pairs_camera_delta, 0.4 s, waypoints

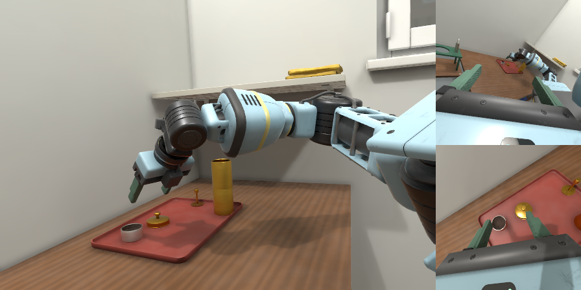R -151 106 647, -44 68 59, 73 -11 68, 72. L 30 -19 -16, -42 0 91, 83 -40 39, 110. Base. Camera 270, -6 -99 -11

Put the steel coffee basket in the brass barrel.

R: position x=-16 y=+34 z=-34 rotation rx=+0.1 ry=+1.5 rz=+0.2 | L: position x=+0 y=+0 z=+0
